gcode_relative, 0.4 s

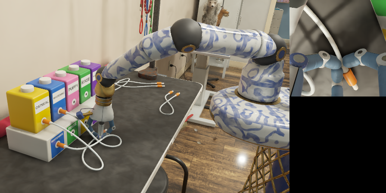R 629 3 -3, 9 6 -99, 10 -99 -5, 2, tips 0 -2 130, 10 10 131, -9 4 127. Base. Camera 529 910 582, -6 -91 -40, -100 4 7

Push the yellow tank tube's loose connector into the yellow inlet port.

G91 G1 X0.0 Y0.0 Z22.7 A0.0 B0.0 C0.0 S14.0
M100 (thumb) 0.0 0.0 1.8
M100 (index) 1.5 1.0 2.7
M100 (middle) -1.3 0.9 1.5
